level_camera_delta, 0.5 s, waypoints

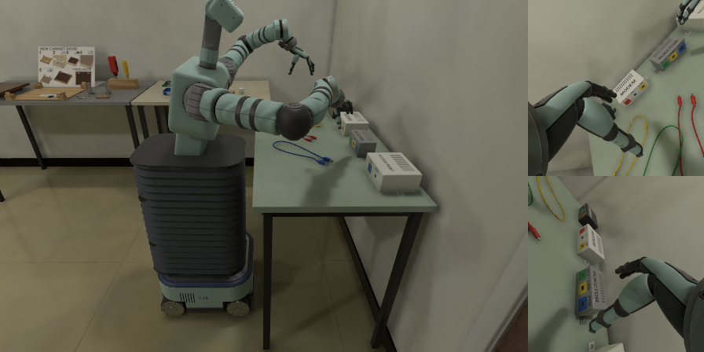R 308 375 1095, 36 92 13, 52 -31 80, 81, tips 13 -10 103, 20 89 104, 5 90 105. L 168 267 1413, 0 100 0, -100 0 0, 81, tips 13 10 103, 20 -89 104, 5 -90 105. Base. Camera 1343, 0 50 87, 100 0 0

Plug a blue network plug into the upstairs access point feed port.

R443519453503505558500t500500500i500500500m500500500 L500500500500500500500 B500500500
